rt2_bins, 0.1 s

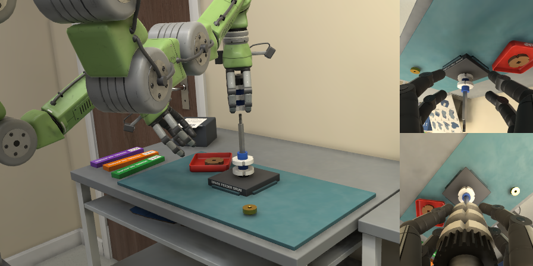R 587 4 1094, 0 0 -100, -70 -71 0, 37, tips 18 -26 146, 18 26 146, -18 26 146, -18 -26 146. L 488 101 1009, 44 -43 -79, 69 72 0, 65, tips 18 40 146, 18 -40 147, -18 -40 147, -18 40 147. Base. Camera -279 -789 1353, 65 71 -27, 72 -69 -7

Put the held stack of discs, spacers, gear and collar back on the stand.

0 127 128 123 128 128 128 211 128 128 128 128 128 128 128 128 128 128 128 128 128 128 128 128 128 128 124 128 128 128 128 128 128 128 128 128 128 128 128 128 128 128
